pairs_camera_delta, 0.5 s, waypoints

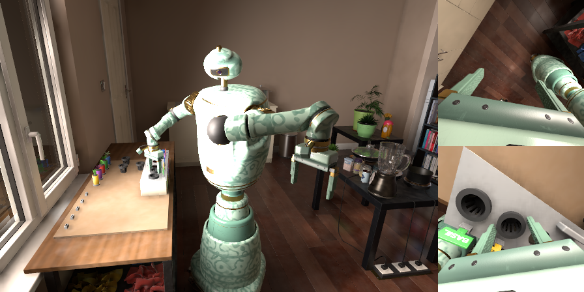R -370 135 1569, -2 94 34, -80 -21 56, 66. L 273 120 807, -1 94 33, -62 -27 74, 110. Base. Camera 772, 1 -94 -33

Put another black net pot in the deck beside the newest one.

R: position x=-22 y=-50 z=+18 rotation rx=-0.2 ry=+5.4 rz=+2.0 | L: position x=+0 y=+0 z=+0 | base forward=+0 left=+0 turn_left=+0.0
